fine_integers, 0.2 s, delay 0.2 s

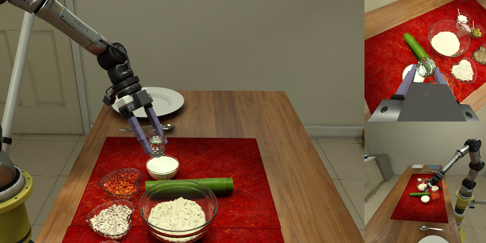R 401 52 127, 44 -33 -84, -61 -80 0, 45. Camera 495 -750 613, -3 89 -46, 100 3 -1
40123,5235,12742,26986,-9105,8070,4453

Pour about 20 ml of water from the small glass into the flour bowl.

42539,-3097,12617,27540,-10866,5200,3300
